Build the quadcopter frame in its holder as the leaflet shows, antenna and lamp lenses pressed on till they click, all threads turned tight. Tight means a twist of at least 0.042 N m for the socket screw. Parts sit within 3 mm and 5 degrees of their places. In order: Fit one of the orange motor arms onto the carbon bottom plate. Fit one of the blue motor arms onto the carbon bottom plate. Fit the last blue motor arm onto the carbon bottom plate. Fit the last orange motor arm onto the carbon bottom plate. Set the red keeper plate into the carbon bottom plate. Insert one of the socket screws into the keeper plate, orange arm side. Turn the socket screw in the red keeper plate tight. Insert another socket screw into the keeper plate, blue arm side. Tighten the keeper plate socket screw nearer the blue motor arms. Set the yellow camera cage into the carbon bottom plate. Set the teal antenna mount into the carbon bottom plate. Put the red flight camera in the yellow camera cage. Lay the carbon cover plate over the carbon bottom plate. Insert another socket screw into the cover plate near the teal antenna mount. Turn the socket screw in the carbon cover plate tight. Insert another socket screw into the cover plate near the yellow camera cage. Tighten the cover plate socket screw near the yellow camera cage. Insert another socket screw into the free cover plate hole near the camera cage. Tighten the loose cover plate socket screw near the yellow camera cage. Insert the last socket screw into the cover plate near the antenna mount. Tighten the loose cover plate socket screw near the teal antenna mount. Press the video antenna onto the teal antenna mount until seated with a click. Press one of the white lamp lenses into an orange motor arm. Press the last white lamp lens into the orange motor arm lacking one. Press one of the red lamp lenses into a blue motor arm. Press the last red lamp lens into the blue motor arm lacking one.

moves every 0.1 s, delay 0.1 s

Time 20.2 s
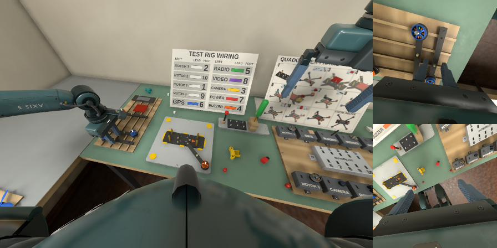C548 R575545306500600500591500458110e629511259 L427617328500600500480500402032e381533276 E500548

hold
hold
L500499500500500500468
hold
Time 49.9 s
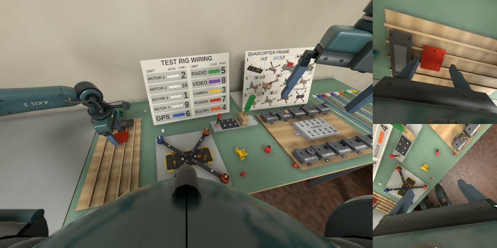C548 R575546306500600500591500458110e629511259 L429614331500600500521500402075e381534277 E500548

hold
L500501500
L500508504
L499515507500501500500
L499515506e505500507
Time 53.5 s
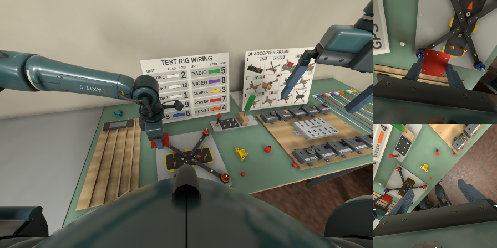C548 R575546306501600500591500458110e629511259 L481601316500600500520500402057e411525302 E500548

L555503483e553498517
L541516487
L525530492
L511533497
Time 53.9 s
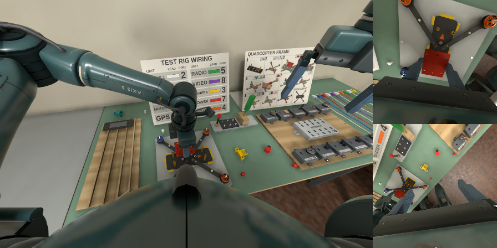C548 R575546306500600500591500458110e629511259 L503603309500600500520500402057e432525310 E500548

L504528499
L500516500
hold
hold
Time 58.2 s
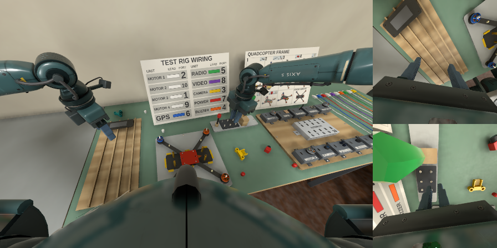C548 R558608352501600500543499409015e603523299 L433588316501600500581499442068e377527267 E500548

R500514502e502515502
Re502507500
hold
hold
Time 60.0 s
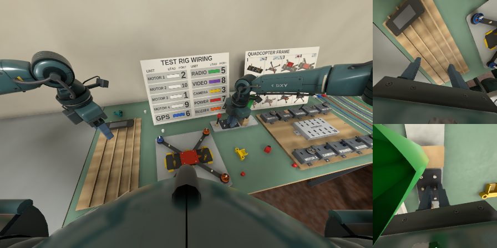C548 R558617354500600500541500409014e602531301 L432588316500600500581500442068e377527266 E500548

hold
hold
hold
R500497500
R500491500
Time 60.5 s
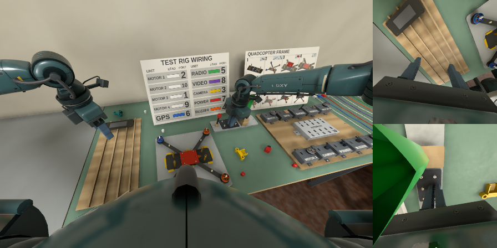C548 R558617354500600500541500409005e602531301 L432588316500600500581500442068e377527266 E500548

R499480500500499500500
R498472498500497500500
R494473494500490500500
R490480490500483500500
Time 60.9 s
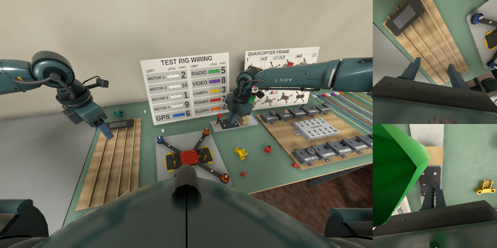C548 R558610353500600500542500409005e603528300 L432588316500600500581500442068e377527266 E500548

R486485488500479500500
R484486486500477500500
R478491479500467500500e497492500
R472497473499456500500e495494502
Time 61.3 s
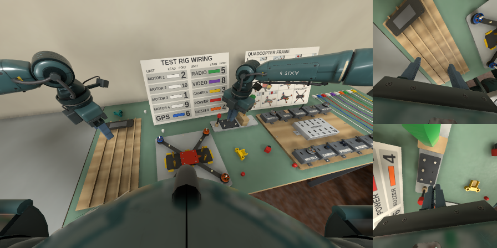C548 R552602349500600500566500425005e604524299 L432588316500600500581500442068e377527266 E500548

R468500469499450500500e491497505
R467500468500449500500
R467500469500449500500
R467500469500450500500
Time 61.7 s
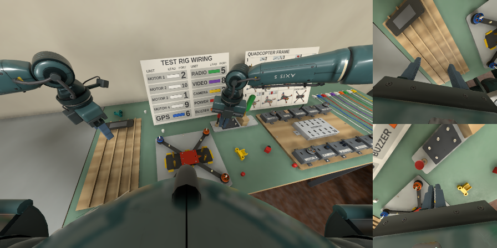C548 R540602336500600500598500482005e601522300 L432588316500600500581500442068e377527266 E500548

R467501469499449500500
R467500468499449500500e482497509
R468500469500449500500
R468501470500450500500
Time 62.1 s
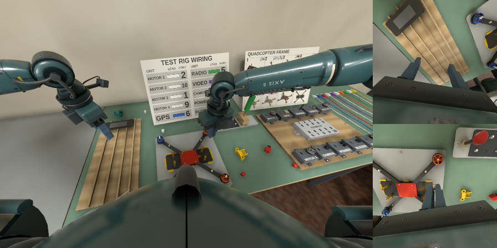C548 R526602323500600500585500553005e594523304 L432588316500600500581500442068e377527266 E500548

R470507471499453500500
R474514475499459501500
R483521484500474501500e483509508
R493524493500489500500
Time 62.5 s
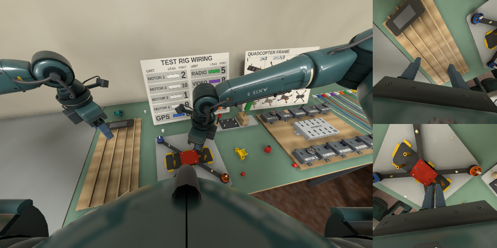C548 R514604312500600500534500594005e585525308 L432588316500600500581500442068e377527266 E500548

R499517498500497500500
hold
hold
hold
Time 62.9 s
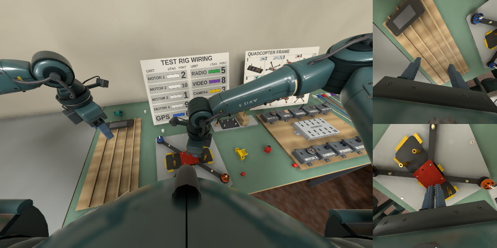C548 R512611310500600500524500597005e581528310 L432588316500600500581500442068e377527266 E500548

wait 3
R500501501
R500503502
R500505502
R501506502
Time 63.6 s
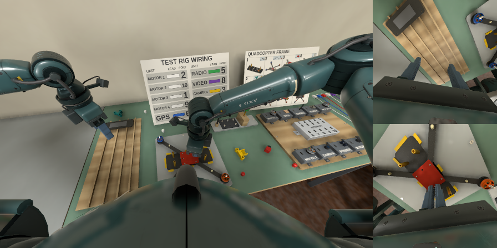C548 R512612310500600500524500597005e582528310 L432588316500600500581500442068e377527266 E500548

R501506501
R501506501
R500506500
R500506500
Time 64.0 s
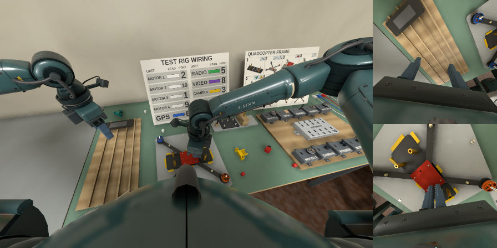C548 R513614311500600500524500597005e581529310 L432588316500600500581500442068e377527266 E500548

R500500500
hold
hold
hold
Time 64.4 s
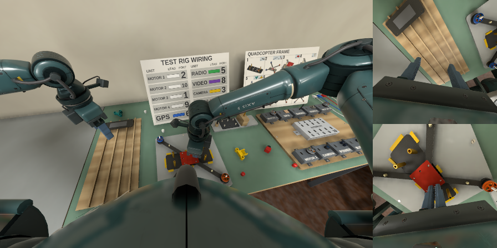C548 R513614311500600500524500597005e581529310 L432588316500600500581500442068e377527266 E500548

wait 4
R500500499
R500501500
hold
hold
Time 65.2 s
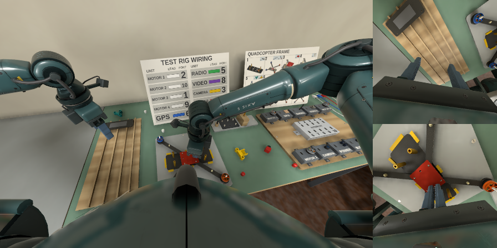C548 R513615311500600500524500597005e581530310 L432588316500600500581500442068e377527266 E500548

R500500501
hold
R499500500
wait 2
R500500499
hold
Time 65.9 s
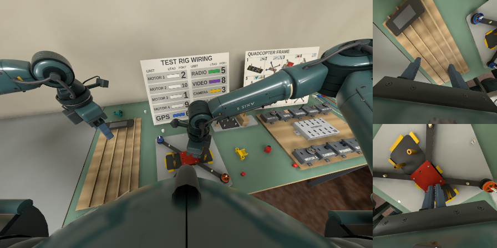C548 R513615311500600500524500597005e581530310 L432588316500600500581500442068e377527266 E500548

hold
R501501501
R501502501
R500503500
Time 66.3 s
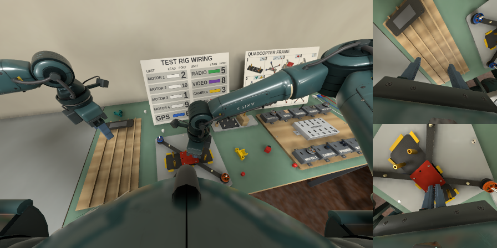C548 R513615311500600500524500597005e581530310 L432588316500600500581500442068e377527266 E500548

R500503500
hold
hold
R500501500500525500500
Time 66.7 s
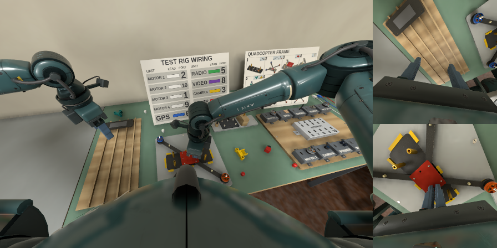C548 R513615311500600500524500597005e581530310 L432588316500600500581500442068e377527266 E500548

R500501500500549500500
R500501500500562500500e500500500
R500501500500562500500
R500501500500563500500
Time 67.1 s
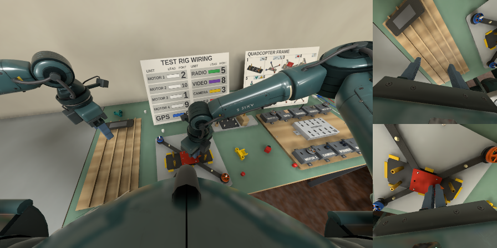C548 R513615311500600500579500561005e581531310 L432588316500600500581500442068e377527266 E500548

R500501500500562500500
R500501500500562500500e500499500
R500501500500562500500
R500501500500562500500
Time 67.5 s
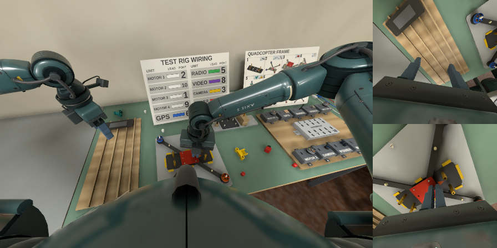C548 R513615311500600500598500478005e581531310 L432588316500600500581500442068e377527266 E500548

R500501500500563500500
R500501500500562500500e501499500
R500501500500561500500
R500501500500562500500
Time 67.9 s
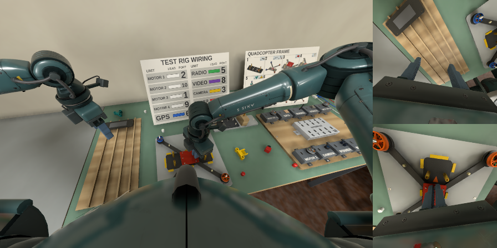C548 R513615311500600500545500411005e582531310 L432588316500600500581500442068e377527266 E500548

R499501500500562500500
R499501500500562500500e501499500
R499501500500563500500
R500501500500562500500
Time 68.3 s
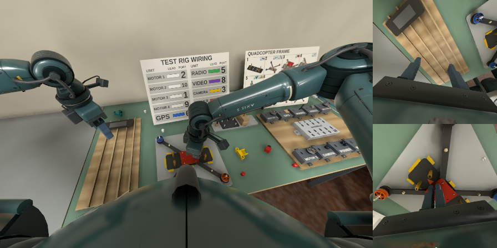C548 R513615311500600500458500409005e581531310 L432588316500600500581500442068e376527266 E500548

R500501500500561501500
R500501500500562501500e500500500
R500501500500562500500
R500501500499562500500
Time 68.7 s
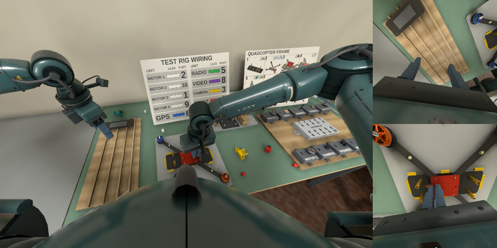C548 R513616311499600500404500473005e582532310 L432588316500600500581500442068e376527266 E500548

R500501501499563500500
R500501501500562500500e500500500
R500501500500562499500
R500501500500562499500
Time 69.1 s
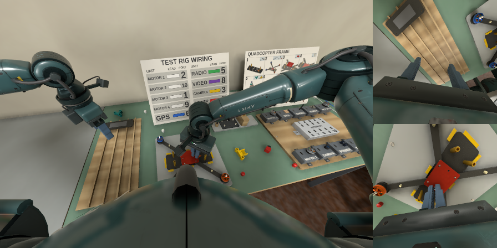C548 R513615311500600500419499558005e582532310 L432588316500600500581500442068e377527266 E500548

R500501500500558500500
R500501500500537500500
R500501500500516500500e501498500
hold
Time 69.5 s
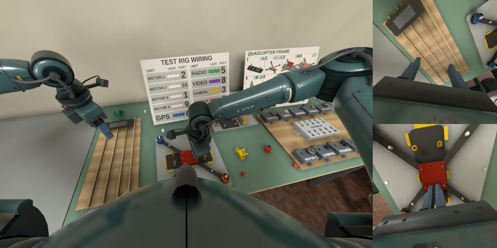C548 R513615311500600501472500596005e582533310 L432588316500600500581500442068e377527266 E500548

hold
R500501500500475500510
R500501500500450500507
R500500500500438500500
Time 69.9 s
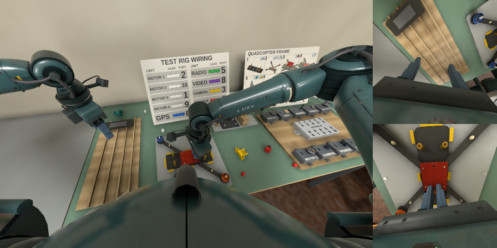C548 R513616311500600501452500588014e582532310 L432588316500600500581500442068e377527266 E500548

R500498500500436500500e499497500
R500499500500437500500
R499500500500437500500
R500500500500437500500
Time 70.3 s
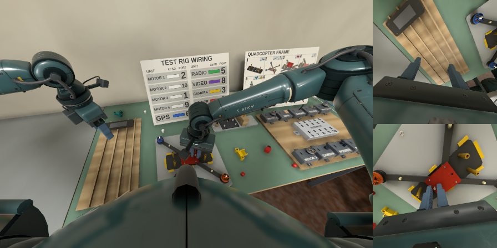C548 R513616311500600500402500517012e582532310 L432588316500600500581500442068e377527266 E500548

R500499500500437500500e498497500
R500500500500436500500
R500500500500437500500
R500500500500437500500
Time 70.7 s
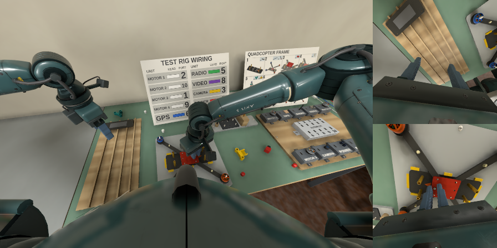C548 R513616311500600500425500434012e582532310 L432588316500600500581500442068e377527266 E500548

R500500500500437500500
R500500500500437500500e499497500
R500500500500437500500
R500500500500436500500
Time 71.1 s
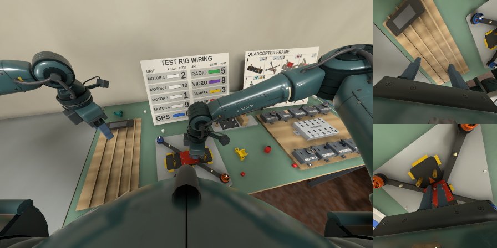C548 R513616311500600500505500400012e581532310 L432588316500600500581500442068e377527266 E500548

R500500500500437500500
R500500501500437500500
R500500500500437500500e499499500
R500500500500438500500
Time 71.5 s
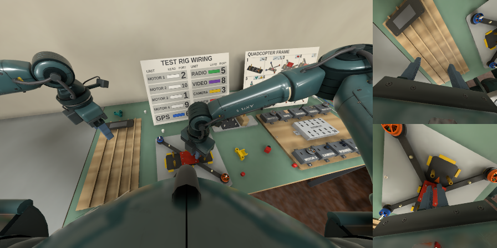C548 R513616311500600500581500442012e581532310 L432588316500600500581500442068e377527266 E500548

R500500500500437500500
R500500500500436500500
R500500500500437500500e498498500
R500500500500437500500
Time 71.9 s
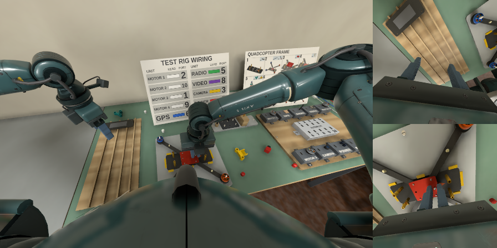C548 R513616311500600500596500527012e581532310 L432588316500600500581500442068e377527266 E500548

R500500500500437500500
R500500500500438500500
R500500500500445500488
R500500500500487500500e498499500
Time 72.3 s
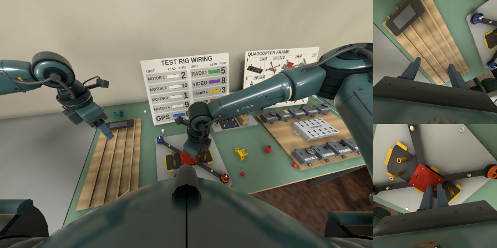C548 R512616311500600500540500592012e581531310 L432588316500600500581500442068e377527266 E500548

R500500500500532500500
R500500500500557500500
R500500500500562500500e499499500
R500500500500563500500
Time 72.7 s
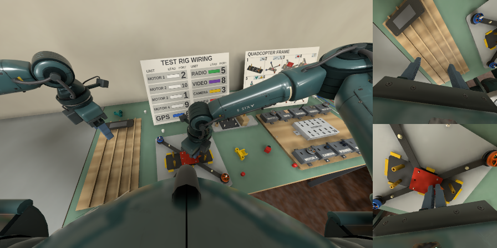C548 R513616311500600500575500566005e582531310 L432588316500600500581500442068e377527266 E500548

R500500500499562500500
R500500500499563500500e500500500
R500500500500562500500
R500500500500563500500
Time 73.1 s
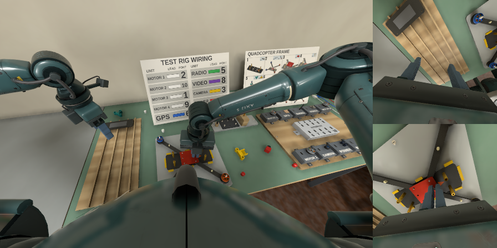C548 R512615311500600500599500484005e581531310 L432588316500600500581500442068e376527266 E500548

R500500500500563500500
R500500500500564500500e499499500
R500500500500563500500
R500500500500563500500
